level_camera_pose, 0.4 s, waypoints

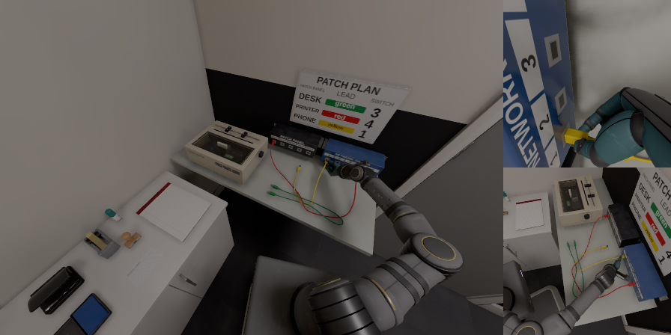R 388 616 594, -27 4 96, -3 100 -5, 0, tips 9 33 103, 13 50 105, 5 38 52. Base. Camera 693, 0 74 67, 100 0 0
R597654398473504596497600495000t500500500i500500500m500500500 B500500500

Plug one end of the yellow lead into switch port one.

R597654399474503596497600496000t508532480i508466478
